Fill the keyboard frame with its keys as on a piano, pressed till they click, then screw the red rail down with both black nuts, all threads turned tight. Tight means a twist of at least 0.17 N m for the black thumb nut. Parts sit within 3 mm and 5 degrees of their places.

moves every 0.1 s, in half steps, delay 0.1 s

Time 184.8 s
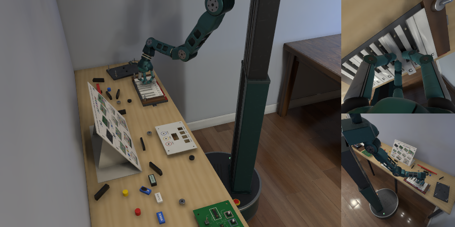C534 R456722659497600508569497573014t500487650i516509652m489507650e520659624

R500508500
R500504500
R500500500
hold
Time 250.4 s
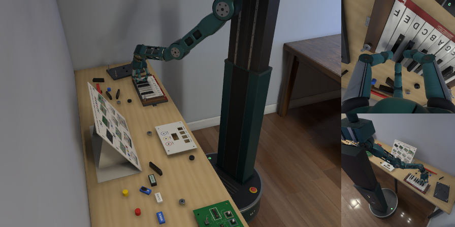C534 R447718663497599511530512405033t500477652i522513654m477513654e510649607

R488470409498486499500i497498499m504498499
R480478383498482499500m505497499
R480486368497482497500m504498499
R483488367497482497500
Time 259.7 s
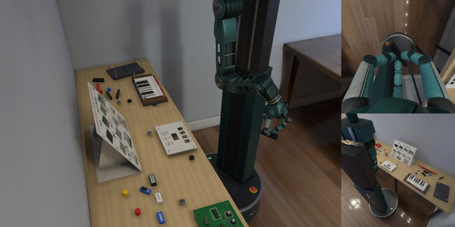C534 R609707511497600498404498526011t500486650i514508652m490506651e565672569

R520514518501516498500
R509506507
hold
hold
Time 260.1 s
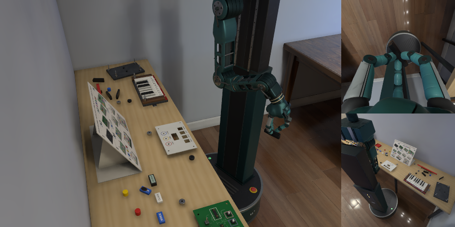C534 R613709514498600499407498536011t500486650i514508652m490506651e563673573

hold
B499500497
B497500488
B494500476
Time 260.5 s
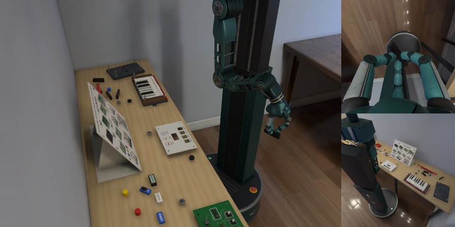C534 R613709514498600499407499536011t500486650i514508652m490506651e563673573

R499500502 B490500464
B487501453
B485501443
R500500500 B483501436
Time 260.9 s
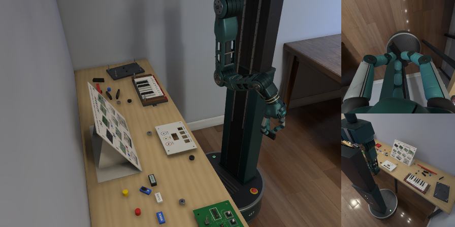C534 R607709513498600499412499547011t500486650i514508652m490506651e565673577

B481501430
B479501425
B478502421
B478502419
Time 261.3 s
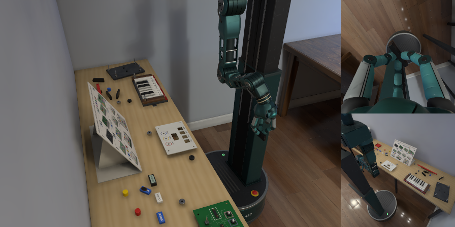C534 R597709513498600499424499564011t500486650i514508652m490506651e569673584

B479502421
R500500500499500502500 B479501426
R498500499 B480501429
B482501434
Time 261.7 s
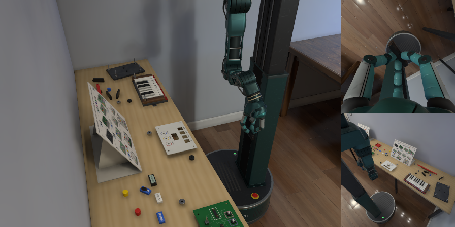C534 R587709515497600500440498580011t500486650i514508652m490506651e576673591

B485501441
B487501452
B490501464
R501500498 B493501475
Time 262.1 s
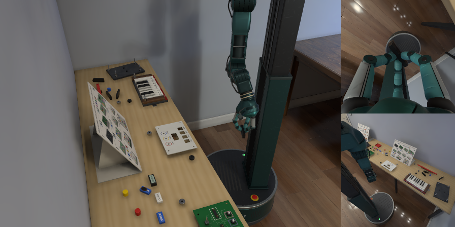C534 R580709518497600500454498589011t500486650i514508652m490506651e582673595

B496500487
B500500494
R500500500 B504500492
B509500484
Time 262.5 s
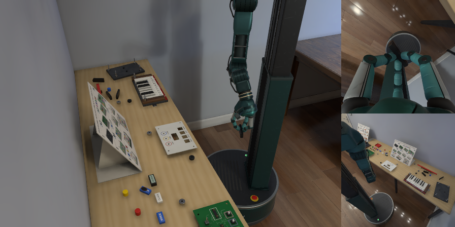C534 R579709519496600501458498591011t500486650i514508652m490506651e583673596

B513500474
B517500466
R496500501 B522500457
B526499449
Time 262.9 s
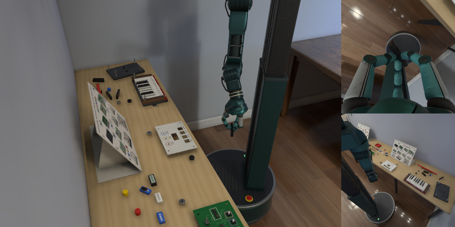C534 R566709522497600501465498594011t500486650i514508652m490506651e578673598

B529499441
B532498436
B535498430
B538497425
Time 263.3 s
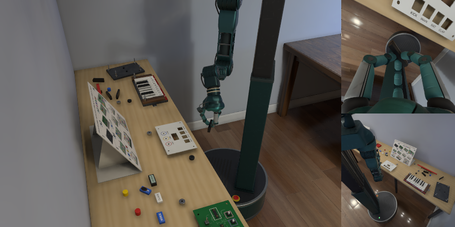C534 R541709531497600501482498598011t500486650i514508652m490506651e567673604

B539497422
B542497419
B543497417
B544496414
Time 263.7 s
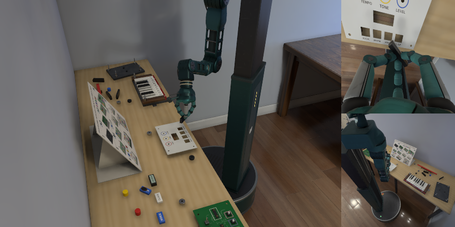C534 R510709550497600502504498600011t500486650i514508652m490506651e553673615

B543496413
B543496417
B543496419
B542496420
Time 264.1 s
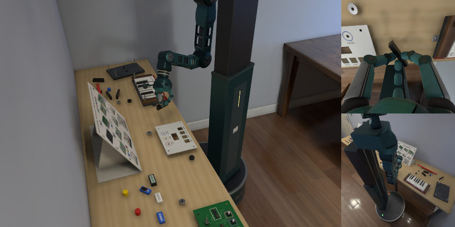C534 R483709579498600503530498595011t500486650i514508652m490506651e540673631

B540497424
B538497429
B535497433
B532497438
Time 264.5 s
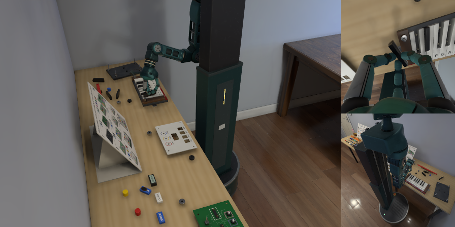C534 R465709610499600503550498586011t500486650i514508652m490506651e532673648

B529498446
B525498453
B521498460
B518498467
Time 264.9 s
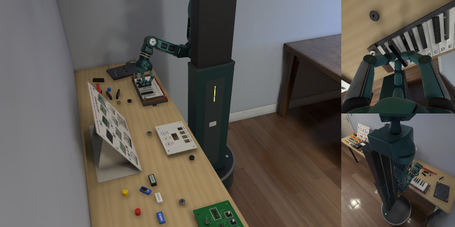C534 R457709634499600503564498577011t500486650i514508652m490506651e529673661

B513499476
B509499484
R501500496 B504499491
hold
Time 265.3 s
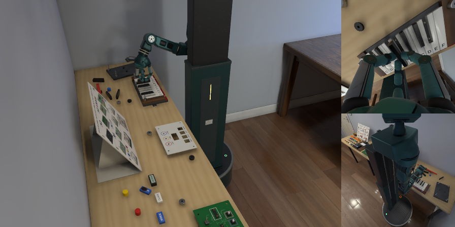C534 R455709644499600503568498573011t500486650i514508652m490506651e529673668

hold
hold
hold
hold
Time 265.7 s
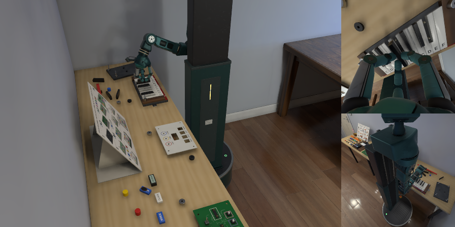C534 R455709644499600503568498573011t500486650i514508652m490506651e529673668

hold
hold
hold
R502512501 B500500500
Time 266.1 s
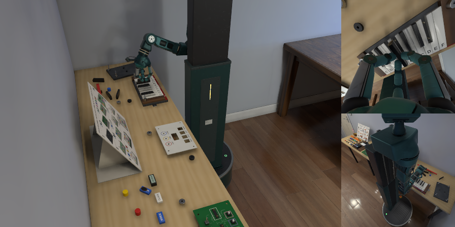C534 R455709644499600503569498573011t500486650i514508652m490506651e529673668

R502524501500498500500
R504530501
R502530501500498500500
R502526501
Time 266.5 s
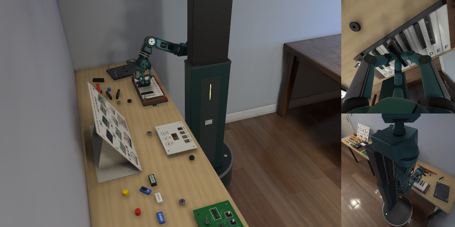C534 R456714644500600503568498573011t500486650i514508652m490506651e530673668

R500520500
R500512500
hold
hold
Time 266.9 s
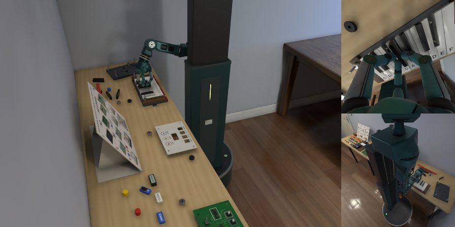C534 R456718644500600503568498574011t500486650i514508652m490506651e531673668

R500500500
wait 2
R500502500501502498500
R498504499501504496500
R498504499
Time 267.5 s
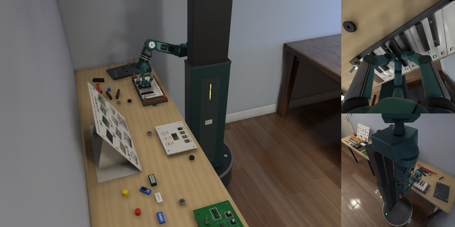C534 R456718644500600504568497573011t500486650i514508652m490506651e531673669

R500506500
R500506500
R500506500
R499504504
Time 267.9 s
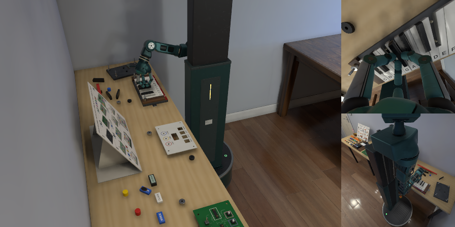C534 R456720644501600504569496572011t500486650i514508652m490506651e531673668

R498504508
hold
R500504500
R501508498
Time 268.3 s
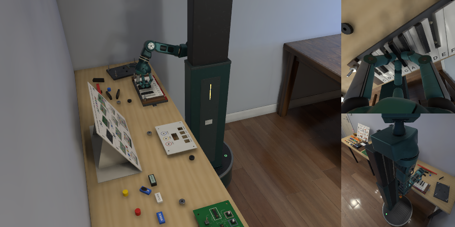C534 R455720645501600504569497572011t500487650i514508652m490506651e531673668

R501512496t500501499i492496496m504497497
R501512498
R501512498t500501500m505497497
R498506499t500502500i491495496m506496497
